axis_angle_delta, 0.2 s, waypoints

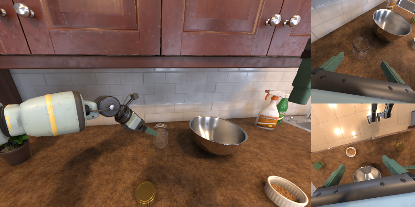R 368 -336 1290, 0 0 -100, 0 100 0, 110. L 652 -17 1070, 36 -66 -66, -88 -47 -2, 110. Camera 210 -10 1345, 93 -10 -34, -10 -99 0

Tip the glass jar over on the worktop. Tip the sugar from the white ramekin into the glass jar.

right position: 0.0 0.0 0.0
left position: 1.1 -0.2 -0.7; rotation: -0.38 0.17 0.91 3.8
